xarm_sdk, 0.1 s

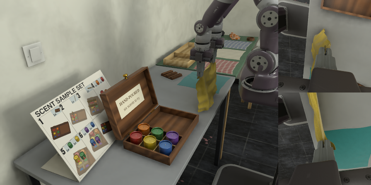R 321 -84 218, -1 2 -100, 100 1 -1, 2. L 318 134 220, 1 -1 -100, 100 1 1, 2. Base. Camera 10 1146 650, 49 -75 -45, -85 -52 -6
right.set_servo_cartesian([320.6, -84.2, 218.2, -179.7, -1.3, 90.8])
right.set_gripper_position(18)
left.set_servo_cartesian([318.4, 134.2, 219.6, 179.4, 0.5, 90.7])
left.set_gripper_position(18)
base.move(0.0, 0.0, 0.0)

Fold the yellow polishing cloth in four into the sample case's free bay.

right.set_servo_cartesian([352.0, -85.6, 201.5, -179.8, -0.9, 90.8])
right.set_gripper_position(3)
left.set_servo_cartesian([349.8, 135.6, 201.8, 179.3, 0.1, 90.7])
left.set_gripper_position(0)
base.move(0.0, 0.1, 0.0)
